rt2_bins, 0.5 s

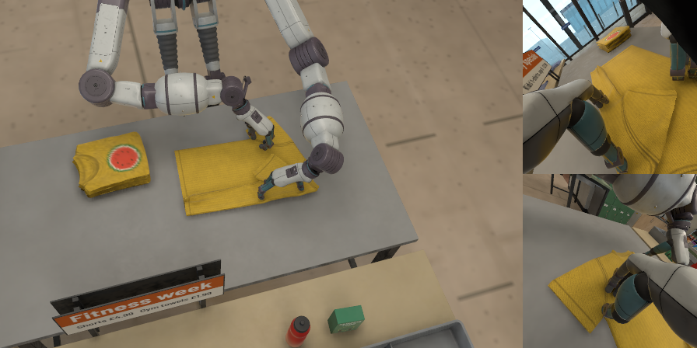R 634 125 21, 1 1 -100, 77 64 1, 25, tips 21 35 153, 30 80 155, 6 81 154. L 863 142 33, -1 -2 -100, 9 100 -2, 119, tips 21 13 152, 30 -130 154, 6 -131 155. Base. Camera 1715 -312 1795, -46 20 -87, 27 96 7

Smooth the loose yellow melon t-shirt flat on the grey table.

0 127 117 148 128 128 121 186 128 127 128 128 130 128 129 131 128 126 133 133 129 128 154 62 128 112 129 128 141 129 127 141 128 128 128 128
